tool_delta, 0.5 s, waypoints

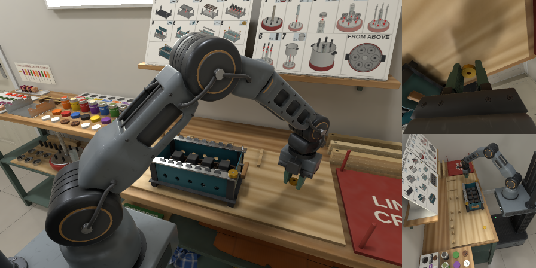R 265 463 487, 0 100 0, 74 0 -68, 27. Base. Camera 560, -1 52 85, 100 3 0

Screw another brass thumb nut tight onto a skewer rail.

R496401449501501434490 B500500500
